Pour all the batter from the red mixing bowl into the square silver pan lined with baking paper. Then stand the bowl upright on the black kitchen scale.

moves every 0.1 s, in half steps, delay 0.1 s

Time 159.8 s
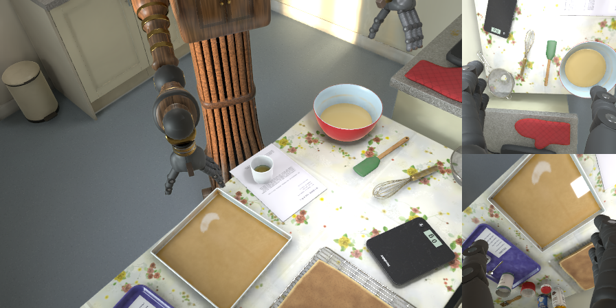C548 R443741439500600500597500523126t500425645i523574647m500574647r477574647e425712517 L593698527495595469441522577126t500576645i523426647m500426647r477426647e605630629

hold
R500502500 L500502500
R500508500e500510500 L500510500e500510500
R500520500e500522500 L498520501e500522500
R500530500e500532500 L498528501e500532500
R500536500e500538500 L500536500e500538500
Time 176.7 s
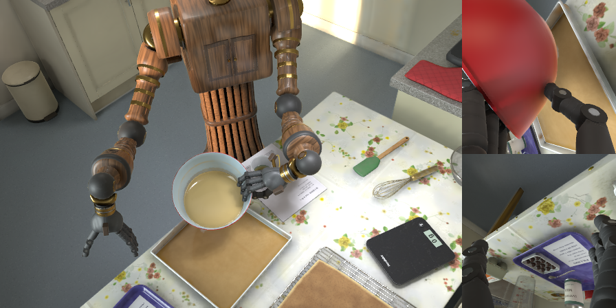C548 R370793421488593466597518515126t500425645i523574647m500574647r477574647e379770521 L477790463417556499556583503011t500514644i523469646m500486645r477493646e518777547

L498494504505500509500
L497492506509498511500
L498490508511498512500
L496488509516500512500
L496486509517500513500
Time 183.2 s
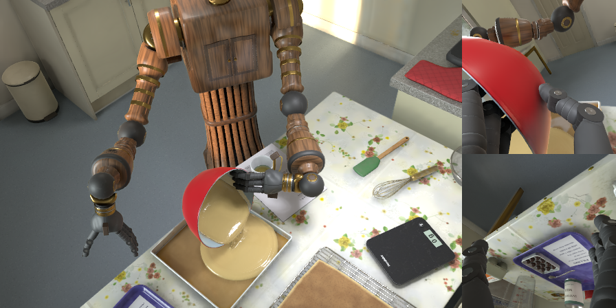C548 R370793421488593466597518515126t500425645i523574647m500574647r477574647e379770521 L470776469402499520516559579000t500508642i523464647m500490644r477501643e522770542

L499496503503500505500
L499496503503498505500
L499494503503498505500
L499494503503500505500
L499494503503500505500
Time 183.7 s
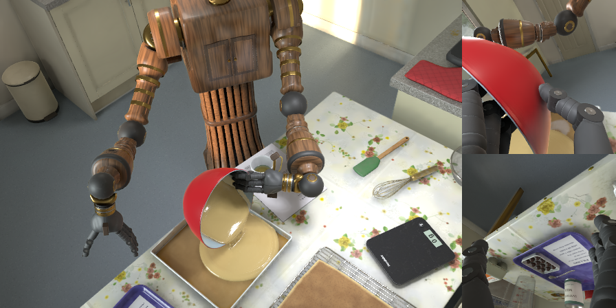C548 R370793421488593466597518515126t500425645i523574647m500574647r477574647e379770521 L470775469402496519514555582000t500508642i523464647m500490644r477501643e522771543

L499494503503498505500
L499494503503498505500
L499494503504500507500
L500494500504500507500
L498494501504498507500
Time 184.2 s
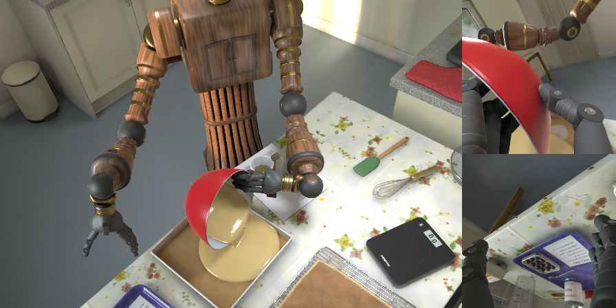C548 R370793421488593466597518515126t500425645i523574647m500574647r477574647e379770521 L470774469402491518511551585000t500508642i523464647m500490644r477501643e522771544

L499494503504498507500
L499494503504498507500
L499494503504498507500
L499494503504498507500
L499494503504500507500
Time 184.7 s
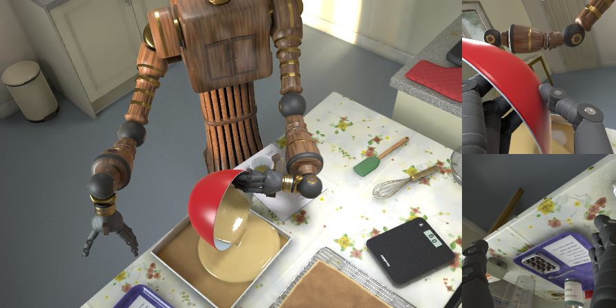C548 R370793421488593466597518515126t500425645i523574647m500574647r477574647e379770521 L470773469402486516508546588001t500508642i523464647m500490644r477502643e522773545

L499494503507500508500
L499494503507498508500
L499494503505498509500
L498492501505498509500
L498492501507498508500
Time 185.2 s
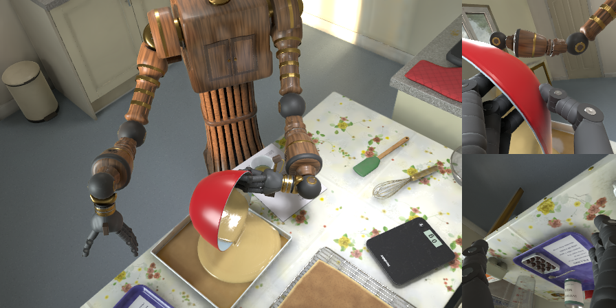C548 R370793421488593466597518515126t500425645i523574647m500574647r477574647e379770521 L470772469403479513504539592001t500508642i523465647m500489644r477502642e521776546

L499494503507498508500t500481490m500508497r500505498
L499494503508498509500
L499494503508496509500
L499494503509496508500
L499494503510498510500
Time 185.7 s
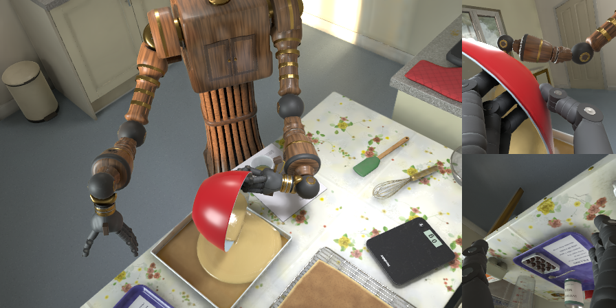C548 R370793421488593466597518515126t500425645i523574647m500574647r477574647e379770521 L470771469404472508499529596001t500508643i523465646m500489644r477501643e520780550

L499492503511496512500
L499494503512496514500
L499494503510496513500
L499494503507498508500
L499496503503498505500t500480488
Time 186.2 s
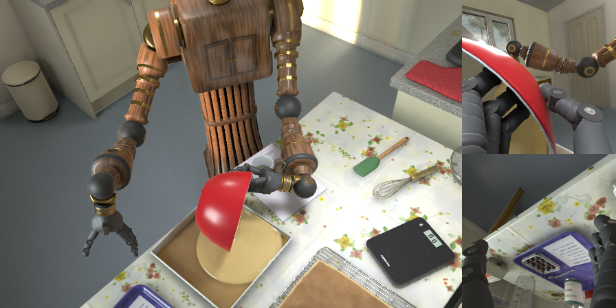C548 R370793421488593466597518515126t500425645i523574647m500574647r477574647e379770521 L470770469407463501494517598001t500508643i523465646m500489644r477501643e518784553

hold
hold
hold
hold
hold
